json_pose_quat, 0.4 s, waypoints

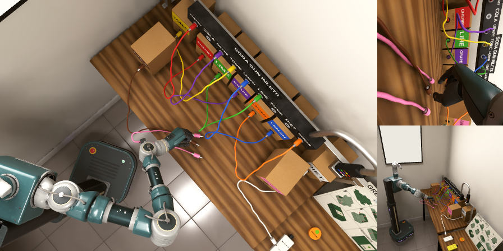R 388 -490 50, 2 -72 -69, 99 -10 13, 14, tips 15 26 125, 15 67 126, 6 44 74, -10 41 66, -21 40 59. Base. Camera 343 -493 1338, 8 2 -100, 33 -94 1
{"arm": {"position": [0.388, -0.490, 0.050], "rotation": [0.305, 0.700, 0.596, -0.248], "gripper": 0.014, "thumb": [0.015, 0.026, 0.125], "index": [0.015, 0.067, 0.126], "middle": [0.006, 0.044, 0.074], "ring": [-0.010, 0.041, 0.066], "little": [-0.021, 0.040, 0.059]}, "base": [0.000, 0.000, 0.000]}

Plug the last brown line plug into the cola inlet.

{"arm": {"position": [0.385, -0.508, 0.016], "rotation": [0.293, 0.708, 0.588, -0.260], "little": [-0.022, 0.040, 0.058]}}
